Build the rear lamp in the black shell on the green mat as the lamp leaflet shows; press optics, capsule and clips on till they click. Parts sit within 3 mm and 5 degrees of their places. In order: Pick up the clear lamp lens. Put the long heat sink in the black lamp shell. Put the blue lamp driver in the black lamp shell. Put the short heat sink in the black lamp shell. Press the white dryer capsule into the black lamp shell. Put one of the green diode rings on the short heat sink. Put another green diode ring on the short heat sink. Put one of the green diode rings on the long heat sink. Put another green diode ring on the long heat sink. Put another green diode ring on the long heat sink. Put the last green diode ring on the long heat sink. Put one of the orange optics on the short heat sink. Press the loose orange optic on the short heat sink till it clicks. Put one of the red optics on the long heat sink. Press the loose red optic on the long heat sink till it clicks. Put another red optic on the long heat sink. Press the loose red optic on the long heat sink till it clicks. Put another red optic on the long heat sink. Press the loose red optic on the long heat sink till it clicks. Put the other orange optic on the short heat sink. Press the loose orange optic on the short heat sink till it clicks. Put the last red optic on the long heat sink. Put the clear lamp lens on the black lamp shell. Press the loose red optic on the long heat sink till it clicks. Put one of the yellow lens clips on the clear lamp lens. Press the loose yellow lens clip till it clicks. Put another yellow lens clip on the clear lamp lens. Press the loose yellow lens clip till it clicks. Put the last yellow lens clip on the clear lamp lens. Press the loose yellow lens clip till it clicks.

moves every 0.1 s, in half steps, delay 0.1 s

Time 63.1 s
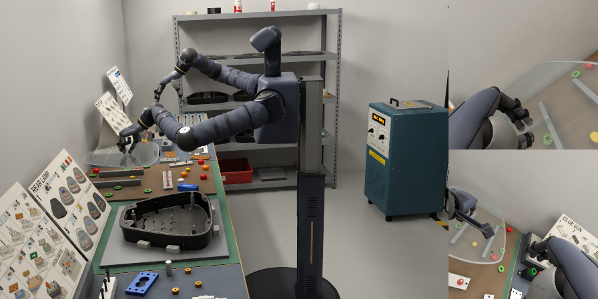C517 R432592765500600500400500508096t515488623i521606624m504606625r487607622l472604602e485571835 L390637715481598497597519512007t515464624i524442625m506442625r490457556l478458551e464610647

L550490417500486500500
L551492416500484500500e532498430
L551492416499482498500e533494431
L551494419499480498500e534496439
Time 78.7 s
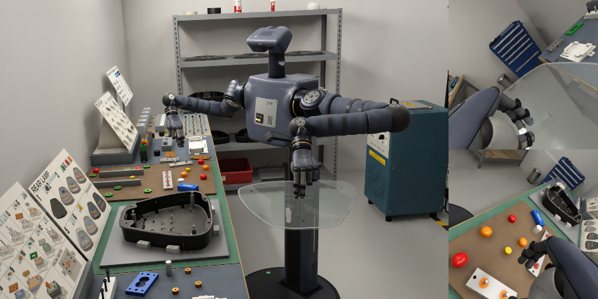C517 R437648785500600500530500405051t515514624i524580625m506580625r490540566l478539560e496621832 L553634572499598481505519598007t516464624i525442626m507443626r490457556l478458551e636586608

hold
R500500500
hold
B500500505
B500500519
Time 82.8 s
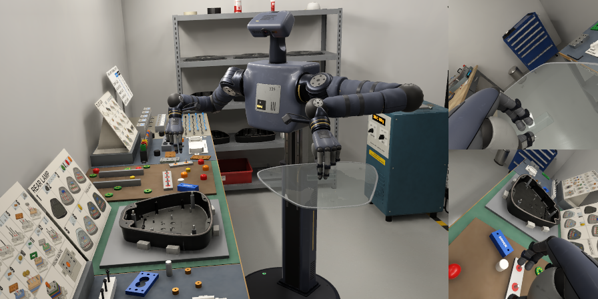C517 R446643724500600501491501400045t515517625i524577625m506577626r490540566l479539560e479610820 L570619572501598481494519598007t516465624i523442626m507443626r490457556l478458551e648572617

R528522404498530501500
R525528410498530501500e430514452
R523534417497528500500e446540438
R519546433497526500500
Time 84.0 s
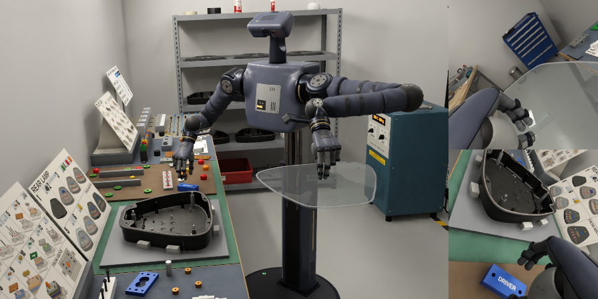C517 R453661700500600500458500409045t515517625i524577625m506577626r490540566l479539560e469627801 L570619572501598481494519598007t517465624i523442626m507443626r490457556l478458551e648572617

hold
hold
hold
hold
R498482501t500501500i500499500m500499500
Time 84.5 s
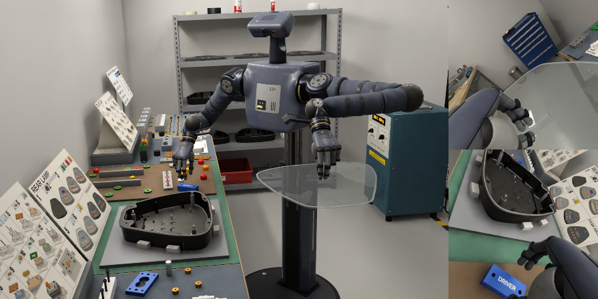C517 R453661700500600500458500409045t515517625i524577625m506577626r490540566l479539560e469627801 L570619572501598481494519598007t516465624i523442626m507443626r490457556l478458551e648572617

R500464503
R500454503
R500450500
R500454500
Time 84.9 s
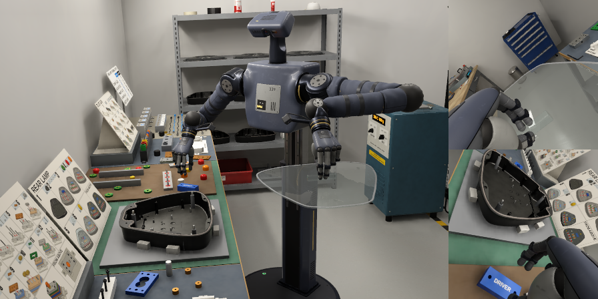C517 R453654700500600500458500409044t515518625i524576625m506576626r490540566l479539560e465625800 L570619572501598481494519598007t516465624i523442626m507443626r490457556l478458551e648572617

R498464501 Lt500481493i499510496
R498478501
hold
R501500502
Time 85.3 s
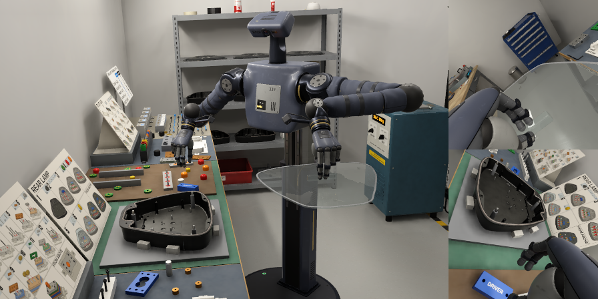C517 R453647700500600500458500409043t515518625i524576625m506576626r490540566l479539560e462623799 L570619572501598481494519598007t516465624i524443625m507443626r490457556l478458551e648572617

hold
hold
Re478468511
Re455436518
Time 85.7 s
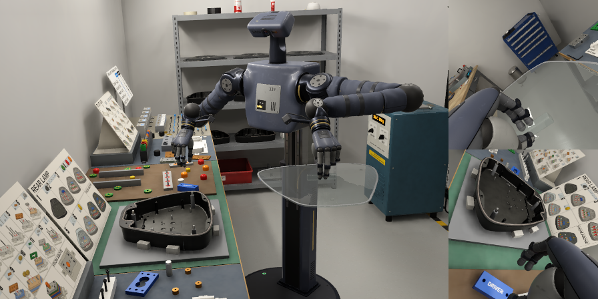C517 R453647700500600500458500409043t515518625i524576625m506576626r490540566l479539560e460621800 L570619572501598481494519598007t516465624i524443625m507443626r490457556l478458551e648572617

Re448422516
Re453422509
Re457426505
Re463432500
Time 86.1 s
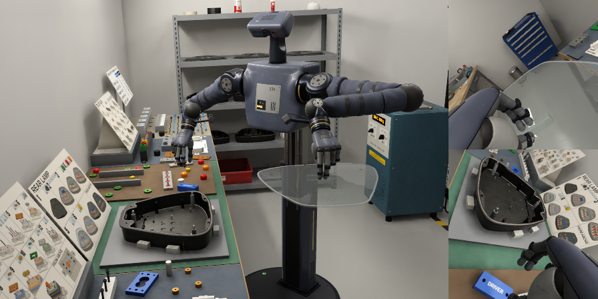C517 R453647700500600500458500409043t515518625i524576625m506576626r490540566l479539560e450605802 L570619572501598481494519598007t516465624i524443625m507443626r490457556l478458551e648572617

Re469440498
Re475446495
Re479454494
Re483462496
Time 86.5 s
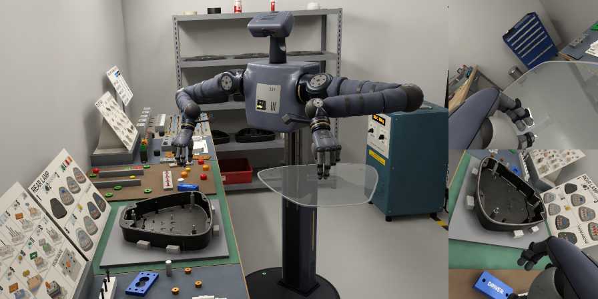C517 R453647700500600500458500409043t515518625i524576625m506576626r490540566l479539560e444593801 L570619572501598481494519598007t516465624i524443625m507443626r490457556l478458551e648571617

hold
Lt502480493i498508497
hold
hold
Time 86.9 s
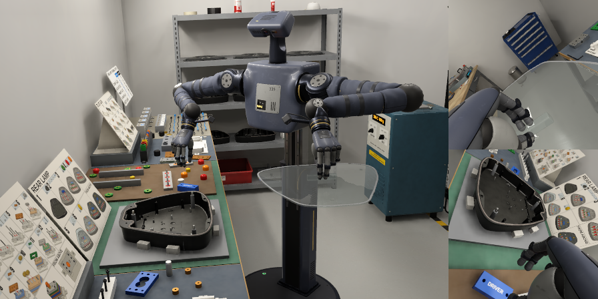C517 R453647700500600500458500409043t515518625i524576625m506576626r490540566l479539560e443591801 L570619572501598481494519598007t516465624i524443625m507443626r490457556l478458551e648572617

R498498501
L500502500
R498500501e496500498 L500508500e500512500
R500502500 L500508503e500514500
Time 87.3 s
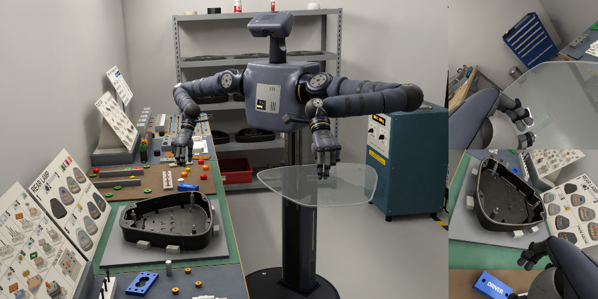C517 R453647700500600500458500409043t515518625i524576625m506576626r490540566l479539560e443590801 L570620572501598481494519598007t516465624i524442625m507443626r490457556l478458551e648572617

R500500500
hold
hold
hold
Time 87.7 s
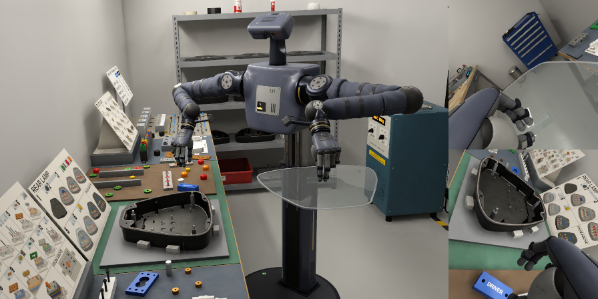C517 R453647700500600500458500409043t515518625i524576625m506576626r490540566l479539560e443591800 L570621572501598481494519598007t516465624i524442625m507443626r490457556l478458551e648573617

R481500509500512500500t500497500i500503500m500503500
R459500517500522500500 L500496500
R443500526500528500500
R437500528500534500500
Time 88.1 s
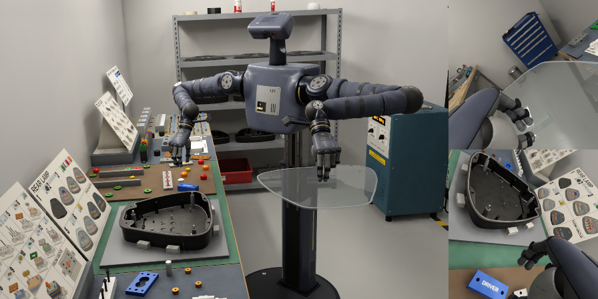C517 R447647702500600500449500414048t515515625i524578625m506579626r490540566l479539560e443586802 L570621572501598481494519598007t516465624i524442625m507443626r490457556l478458551e648573617

R433500529500536500500
R433500529500536500500
R434500534500536500500
R438502538498536501500
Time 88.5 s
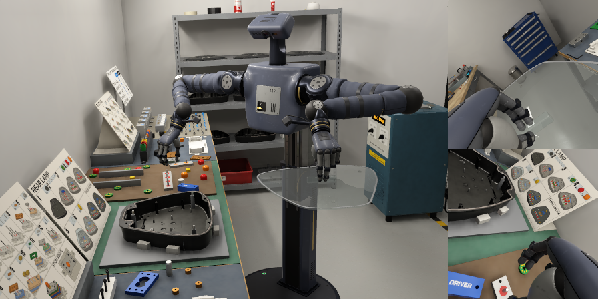C517 R433647708501600500428500431049t515515625i524579625m506579626r490540566l479539560e444578804 L570621572501598481494519598007t516465624i524442625m507443626r490457556l478458551e648573617

R453502549500534503500
R469504562501534502500
R494510566500536500500
R515520563500536500500
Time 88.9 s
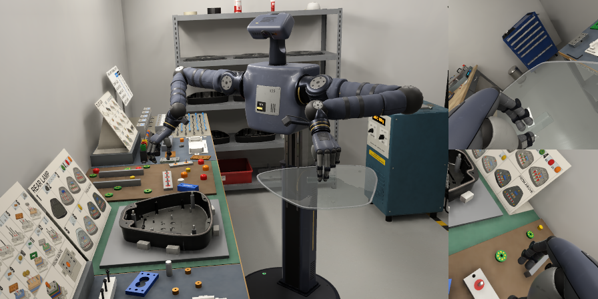C517 R423648719500600500412500452049t515515625i524579625m506579626r490540566l479539560e446565806 L570621572501598481494519598007t516465624i524442625m507443626r490457556l478458551e648573617

R520538551500536500500
R516552537500534500500
R510554521502530499500
R504546510502524499500
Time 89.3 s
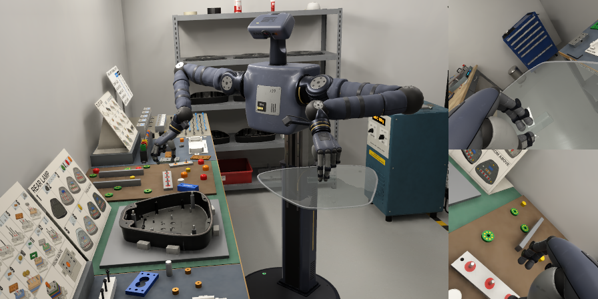C517 R427657729500600499403500476049t515515625i524579625m506579626r490540566l479539560e445571806 L570621572501598481494519598007t516465624i524442625m507443626r490457556l478458551e648573617

R501528504
R501508502500504500500
hold
hold
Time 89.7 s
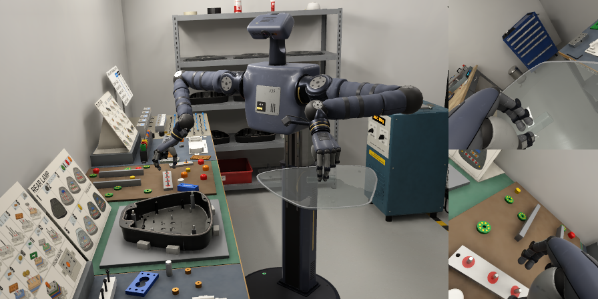C517 R427662730500600500401500485049t515515625i524579625m506579626r490540566l479539560e444576805 L570621572501598481494519598007t516465624i524442625m507443626r490457556l478458551e648573617

R497522500
R496546498
R497558500500498500500
R498558501
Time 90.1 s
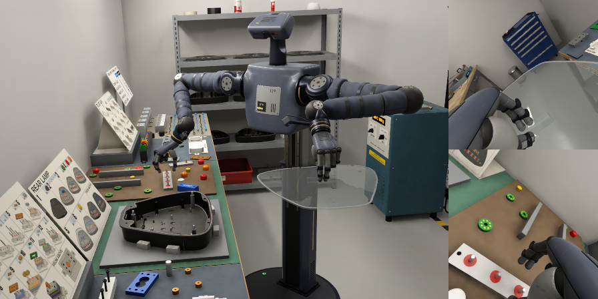C517 R427668729500600500401500484049t515515625i524579625m506579626r490540566l479539560e444583805 L570621572501598481494519598007t516465624i524442625m507443626r490457556l478458551e648573617

R501548502
R501536502
R501520502
hold
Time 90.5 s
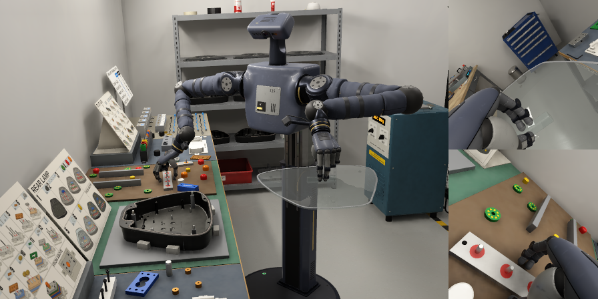C517 R427676729500600500401500484049t515515625i524579625m506579625r490540566l479539560e445589804 L570621572501598481494519598007t516465624i524442625m507443626r490457556l478458551e648573617

hold
hold
R500504503
R500500503m501500500
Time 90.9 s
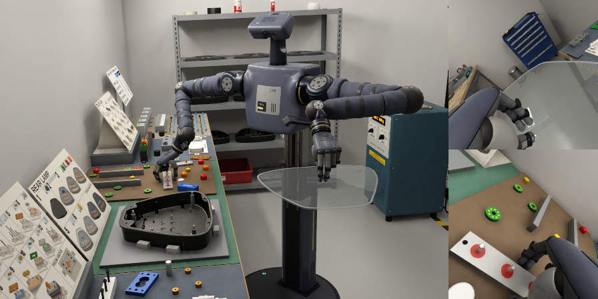C517 R427676729500600500401500484049t515515625i524579625m506579625r490540566l479539560e445589804 L570621572501598481494519598007t516465624i524442625m507443626r490457556l478458551e648573617

hold
hold
Rt500500499
hold
hold
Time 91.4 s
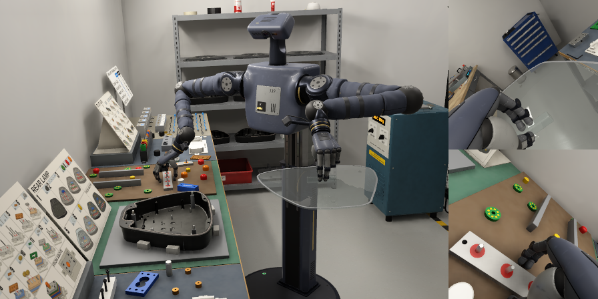C517 R427676729500600500401500484049t515515624i524579625m507579625r490540566l479539560e445589804 L570621572501598481494519598007t516465624i524442625m507443626r490457556l478458551e648573617

Rt500504500i500496500m499496500
Ri500495500m499495500
Rt500505500i500495500
Ri500495500m500495500
Rt500503500i500495500m500496500
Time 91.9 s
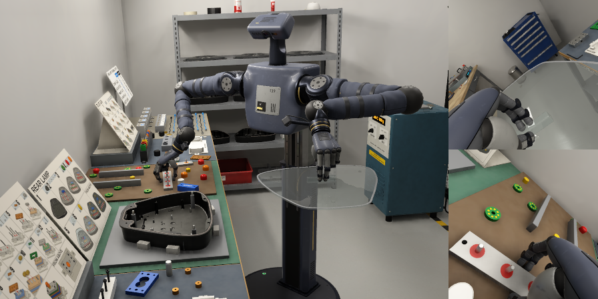C517 R427676729500600500401500484040t515519624i524574625m506574625r490540566l479539560e445589804 L570621572501598481494519598007t516465624i524442625m507443626r490457556l478458551e648573617

Rt500498500i500495500m500496500
Rt500499500i500499500m501500500
R501500502t500508499i500497499m500497499r500500499l500500499
Rt501517497i499494498m500494498r500500497l500500497
Rt501521496i499491498m499491497
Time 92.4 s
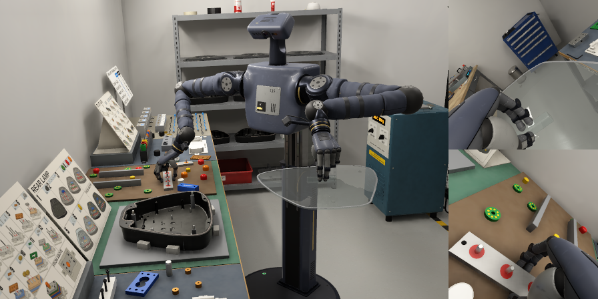C517 R427676729500600500401500484036t515520624i524571625m506571625r490540565l479539559e445589804 L570621572501598481494519598007t516465624i524442625m507443626r490457556l478458551e648573617

R500496500t501519496r500500497l501500497
R498478501t501519496i499490498m500490497r500500497
R500456497500502500500r500500497l501501498
R506440479r500500497l500500498
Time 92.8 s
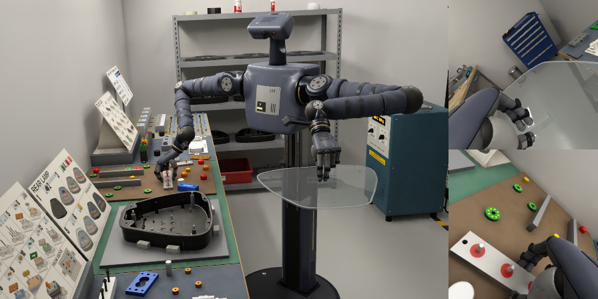C517 R427672729500600500401500484035t515521624i524571625m507571625r490540561l479540556e445585805 L569621572501598481494519598007t516465624i524442625m507443626r490457556l478458551e648573617

R514432456
R523440429r500501497l500500498
R528454410
R530464400500502500500e490626418
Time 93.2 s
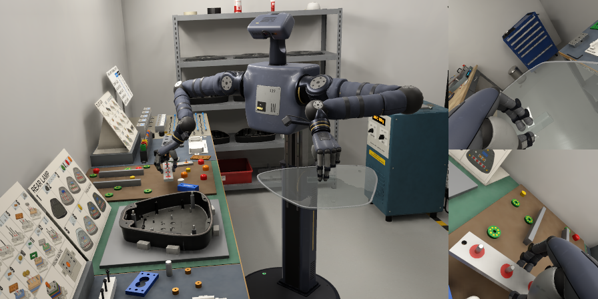C517 R431661718500600500401500485035t515521624i524571625m507571625r490540559l479540553e443598799 L570621572501598481494519598007t516465624i524442625m507443626r490457556l478458551e648573617

R531470399r499501498l500501498e491616394
R533474397e494600381
R534480396500502500500e498582372
R533486395498504501500r500502499l500501499e502562368
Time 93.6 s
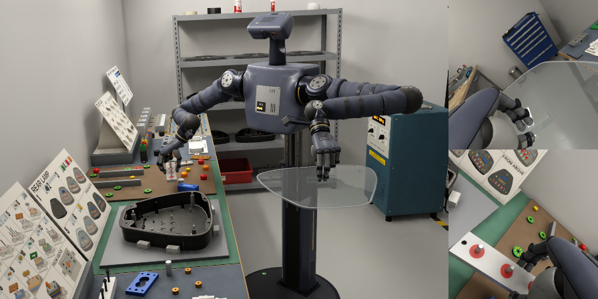C517 R437655696500600500401500486035t515521624i524571625m507571625r490541556l478541551e442620774 L569621572501598481494519598007t516465624i524442625m507443626r490457556l478458551e648573617

R533490395e509548370
R533494395500502500500e510530375
R533498395500502500500e499498379
R533498395e491474383
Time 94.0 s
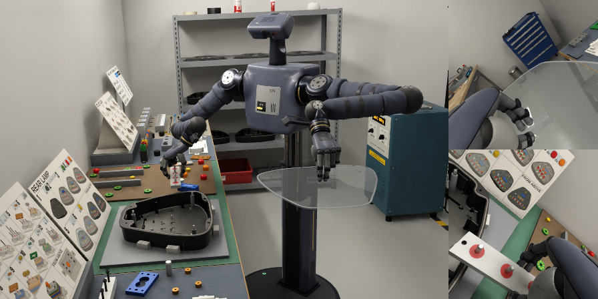C517 R445654673500600500401500488035t515521624i524571625m507571625r490543556l478542551e444626746 L570621572501598481494519598007t516465624i524442625m507443626r490457556l478458551e648573617

R533496395498502501500e501474388
R534496396e520486392
R534498396499502498500e533492397
R533498397e541490401
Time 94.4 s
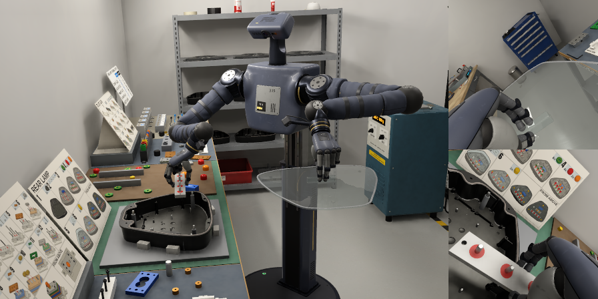C517 R453654647500600500401500490035t515521624i524571625m507571625r490543556l478542551e447622722 L570621572501598481494519598007t516465624i524442625m507443626r490457556l478458551e648573617

R532498396e547484404
R532502396498502501500e553482409
R531512402e559482415
R527530418e554488434
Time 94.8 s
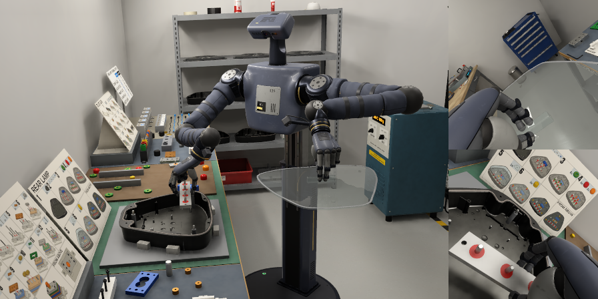C517 R459655627500600501400500491035t515521624i524571625m507571625r490543556l478542551e459618702 L570621572501598481494519598007t516465624i524442625m507443626r490457556l478458551e648573617

R520546440e546496455
R511550467t502520495m499490497e527498476
R504544486e509496489
R499524498e499496498
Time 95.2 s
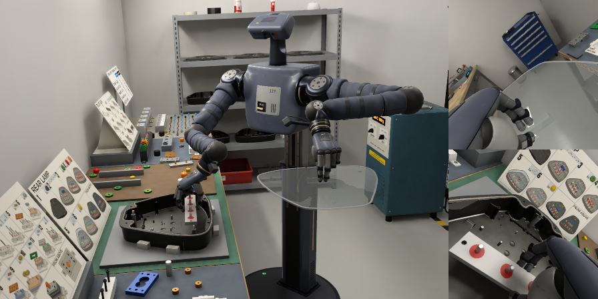C517 R463664615499600501400500491035t515521624i524571625m506571625r490543556l478542551e466617695 L570621572501598481494519598007t516465624i524442625m507443626r490457556l478458551e648573617

hold
hold
hold
R498504501 Lt502480492
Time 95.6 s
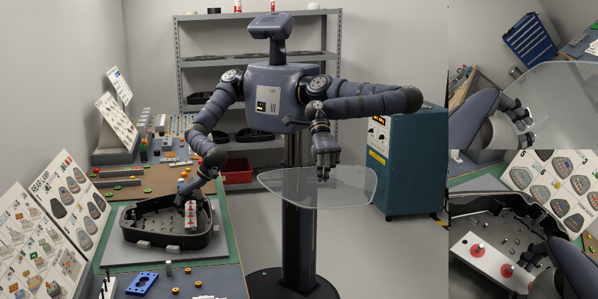C517 R463666615500600500400500491035t515521624i524571625m506571625r490543556l478542551e465617695 L570621572501598481494519598007t516465624i524442625m507443626r490457556l478458551e648573617

R497510500499498498500e496496501
R500512500e494492500
R498510501e495492497
R500510503e496494495
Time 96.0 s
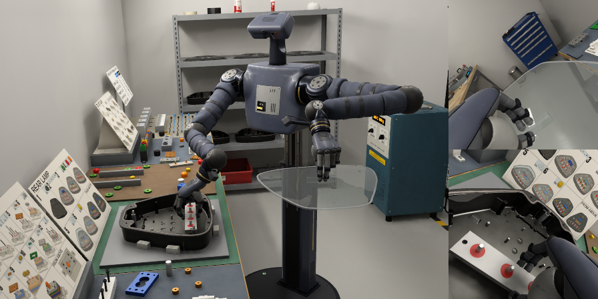C517 R463669615500600500400500490035t515521624i524571625m506571625r490543556l478542551e465616695 L570621572501598481494519598007t516464624i524442625m507443626r490457556l478458551e648573617

R500510503e495492497
R501512502e497494497
R500514503e500496497
R501516502e502496496
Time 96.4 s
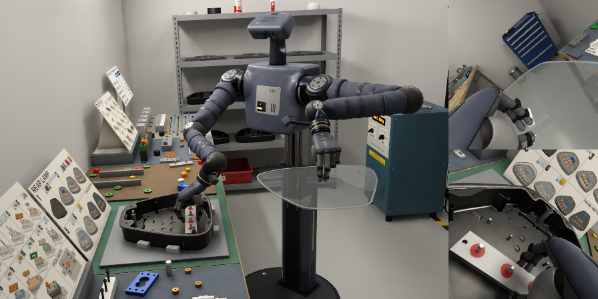C517 R463673615500600500400500490035t515521624i524571625m506571625r490543556l478542551e464615695 L570621572501598481494519598007t516464624i524442625m507443626r490457556l478458551e648573617

R501514502e502496496
R501508502e500498497
Re499498498
hold
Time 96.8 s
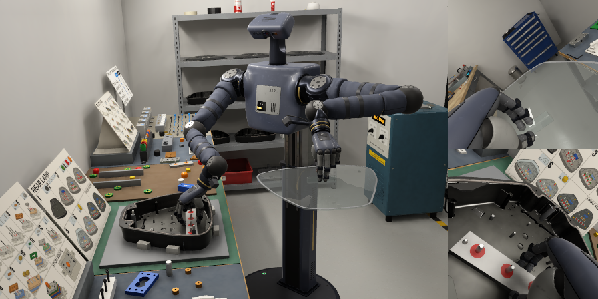C517 R463675615500600500400500490035t515521624i524571625m506571625r490543556l478542551e464614694 L570621572501598481494519598007t516464624i524442625m507443626r490457556l478458551e648573617

hold
R500500503t501510498i500495499m500495499
Rt500501500i500500501m500499500
Rt500499500i500502500m500501500
Rt500498500i500503500m500503500
R498502501t500497500i500504500m500504500
Rt500496500i500504500m500505500r500499502l500499501
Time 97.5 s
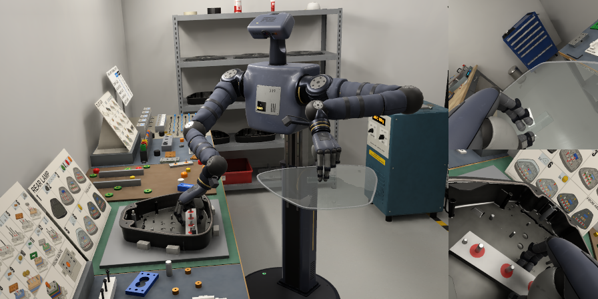C517 R463675615500600500400500490041t515518624i524574625m506574625r490543556l478542551e464614694 L570621572501598481494519598007t516464624i524442625m507443626r490457556l478458551e648573617

Rt500497500i500504500m500506500r500497503l501497503
Ri500504500r500499505l500499504
Rm500503500r500499504l500499503
Rm500502500l501499505
